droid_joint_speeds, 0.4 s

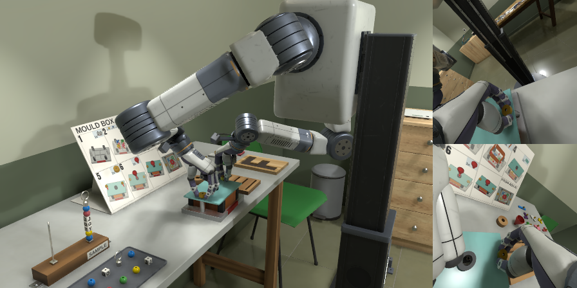R joints -7 12 -41 119 -32 -94 69, 371 -108 79, 1 1 -100, 85 -53 1, 16, tips 16 31 124, 24 61 126, 6 63 125, -10 43 56, -22 42 51. L joints 56 23 -89 87 96 -83 -104, 364 47 78, 0 0 -100, 96 28 0, 17, tips 15 -31 124, 24 -63 126, 6 -62 125, -10 -42 56, -22 -42 51. Torso joints 858. Base. Camera -198 970 574, 46 -83 -30, -87 -49 1

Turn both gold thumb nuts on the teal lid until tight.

[0.02, 0.30, -0.04, 0.13, 0.36, 0.32, -0.36, 0.85, 0.002, -0.034, 0.008, 0.004, 0.020, 0.005, 0.002, 0.023, 0.008, 0.000, 0.000, 0.000, 0.000, 0.000, 0.000, -0.10, 0.17, 0.11, 0.14, -0.03, 0.28, 0.43, 0.84, -0.001, 0.036, 0.011, 0.002, -0.023, 0.006, 0.000, -0.018, 0.006, 0.000, 0.000, 0.000, 0.000, 0.000, 0.000, 0.000, 0.000, 0.000, 0.000]
